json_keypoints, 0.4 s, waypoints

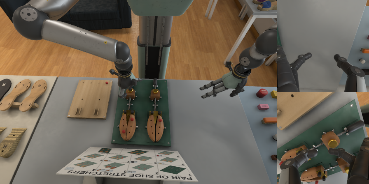R 339 -140 74, 1 1 -100, -89 45 -1, 26, tips 0 -23 129, 23 103 129, 0 21 130, -23 103 129. L 373 326 137, 0 0 -100, -2 100 0, 62, tips 0 41 145, 23 -102 129, 0 -39 146, -23 -102 129. Base. Camera 814 -42 775, -57 -5 -82, -5 100 -2
{"right": {"points": [337.5, -141.1, 194.4, 359.1, -150.7, 74.6, 318.0, -130.1, 74.3], "thumb": [0.0, -22.6, 128.7], "index": [23.0, 102.8, 129.1], "middle": [0.0, 21.1, 130.4], "ring": [-23.0, 102.7, 129.0]}, "left": {"points": [373.7, 326.2, 257.3, 372.6, 366.5, 137.1, 374.2, 284.7, 137.5], "thumb": [0.0, 40.6, 144.9], "index": [23.0, -102.3, 129.5], "middle": [0.0, -39.0, 146.5], "ring": [-23.0, -102.2, 129.5]}, "base": [0.0, 0.0, 0.000]}

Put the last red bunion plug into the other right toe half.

{"right": {"points": [247.1, -257.3, 191.1, 267.3, -268.8, 71.2, 227.2, -246.3, 71.1], "thumb": [0.0, -22.1, 129.1], "index": [23.0, 102.1, 129.4], "middle": [0.0, 20.5, 130.6], "ring": [-23.0, 102.4, 129.1]}, "left": {"points": [373.6, 325.2, 257.5, 372.5, 365.9, 137.3, 374.0, 283.3, 137.7], "thumb": [0.0, 41.0, 144.9], "index": [23.0, -102.5, 129.4], "middle": [0.0, -39.2, 146.5], "ring": [-23.0, -101.8, 129.9]}, "base": [-0.1, 0.0, 0.000]}
